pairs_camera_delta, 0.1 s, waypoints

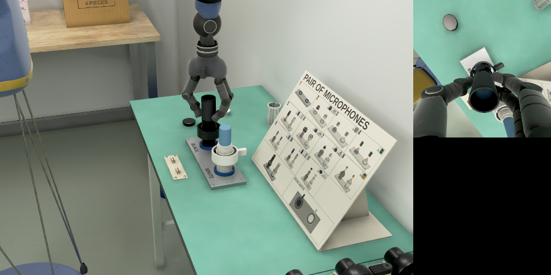R 3 -76 1490, 1 88 47, 96 12 -25, 34, tips 0 -28 176, 15 29 177, -15 28 178. Base. Camera 1576, 0 -88 -48

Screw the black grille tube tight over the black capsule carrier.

position x=+0 y=+4 z=+2 rotation rx=+0.3 ry=+0.0 rz=+0.0 grip=-14 thumb thumb_x=+0 thumb_y=+2 thumb_z=+0 index index_x=+0 index_y=-1 index_z=+0 middle middle_x=+0 middle_y=-3 middle_z=-1 | base forward=+0 left=+0 turn_left=+0.0
